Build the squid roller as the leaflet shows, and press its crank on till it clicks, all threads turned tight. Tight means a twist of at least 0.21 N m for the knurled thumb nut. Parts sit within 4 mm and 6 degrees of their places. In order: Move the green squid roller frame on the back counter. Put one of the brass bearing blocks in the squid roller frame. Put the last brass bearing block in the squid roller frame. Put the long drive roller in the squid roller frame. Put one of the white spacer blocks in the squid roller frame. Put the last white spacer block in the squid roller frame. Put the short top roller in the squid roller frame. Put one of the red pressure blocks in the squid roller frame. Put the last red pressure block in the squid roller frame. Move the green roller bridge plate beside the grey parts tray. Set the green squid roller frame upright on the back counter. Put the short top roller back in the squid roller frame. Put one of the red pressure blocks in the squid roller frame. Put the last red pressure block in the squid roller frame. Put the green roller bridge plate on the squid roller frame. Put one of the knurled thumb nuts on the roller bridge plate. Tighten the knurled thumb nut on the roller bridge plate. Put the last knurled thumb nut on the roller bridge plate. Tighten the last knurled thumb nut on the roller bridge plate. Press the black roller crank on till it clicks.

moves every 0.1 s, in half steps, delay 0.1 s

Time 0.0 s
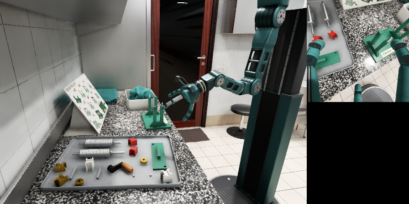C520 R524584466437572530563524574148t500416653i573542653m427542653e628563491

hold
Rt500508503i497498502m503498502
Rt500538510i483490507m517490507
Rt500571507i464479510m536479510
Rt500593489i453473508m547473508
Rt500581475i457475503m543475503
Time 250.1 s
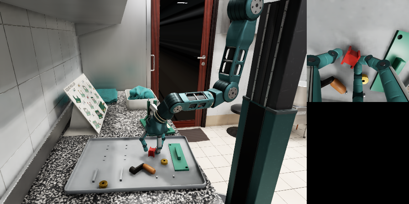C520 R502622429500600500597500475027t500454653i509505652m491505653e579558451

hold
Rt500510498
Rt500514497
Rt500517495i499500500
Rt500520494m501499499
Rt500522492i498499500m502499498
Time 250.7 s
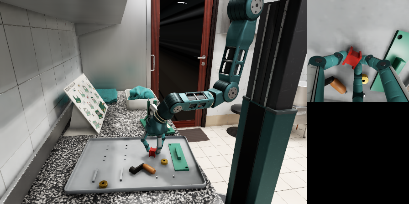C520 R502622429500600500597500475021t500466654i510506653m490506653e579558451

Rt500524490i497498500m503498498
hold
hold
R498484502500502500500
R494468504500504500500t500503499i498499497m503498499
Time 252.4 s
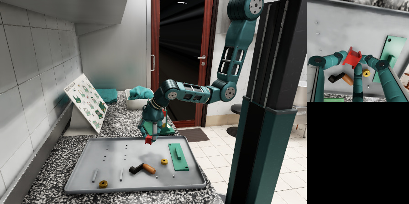C520 R497608437500600501594500465022t500465653i510506655m490506653e576558451

R470460578500528500500t500519493i496498496m505497498
R472460586502528500500
R477460589502528500500
R483460591502530500500t500504499i498499497m503498499
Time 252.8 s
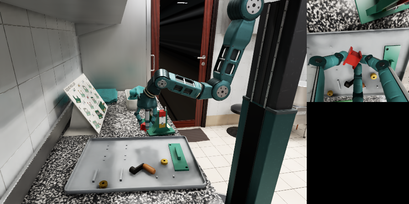C520 R491600453500600501585500448021t500467653i510506654m490506653e570557452

R487460591502530500500t500506498i496498496m504498499
R493460593502528500500t500508498i495497495m505497498
R499460594500528500500t500512497i494497496m506496497
R505462594500530500500t500515495m507496496
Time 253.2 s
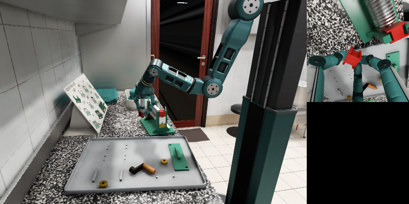C520 R488591473500600501572500430021t500465653i510506652m490506653e563555457

R511462592502530500500t500518494i494496499
R517464591502528500500
R521470591500528500500
R525480587500526500500t500505499i499500500m501500499
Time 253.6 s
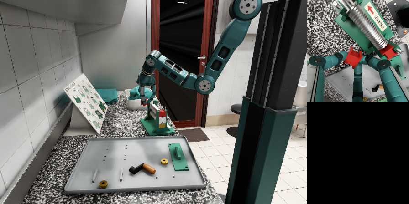C520 R490583494500600501554500416020t500466653i509505653m491505653e558553463

R526486579500524500500t500508498
R526494567500522500500t500511497i498499498
R523498555502518500500t500514495m503498498
R518500543502514500500t500517494i496498497m504498498
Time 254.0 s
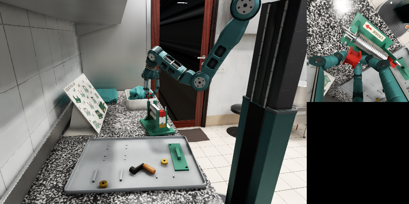C520 R496580511500600499538499407022t500465653i510506653m490506653e557551470

R516500533502512500500t500519493m505497498
R509500518
R504498506
Rt500503499i498499500m502499499
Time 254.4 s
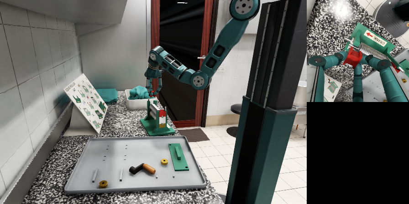C520 R499580518500600500530500405021t500467653i510506652m490506653e557551473

Rt500505499i497498500m503498499
R500500498t500508499i496498500m504498498
Rt500512497i495497499m505497497
Rt500515496i495497498m506497497
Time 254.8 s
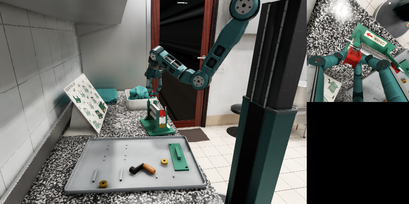C520 R499580518500600500530500405022t500465654i510506654m490506653e557551473

R500500498t500518494i494497496m506496496
hold
hold
Rt500504499i499500499m501500500
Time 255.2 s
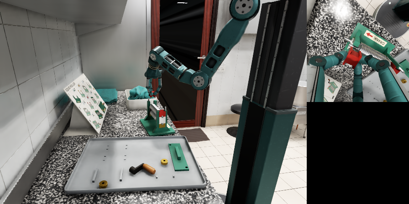C520 R499581518500600500530500405020t500466654i509505653m491505653e557551472

Rt500506497
R498506502t500509496i498499498m502499500
R496522502500502496500t500513495m503498499
R496530502t500516494i497498497m504498498
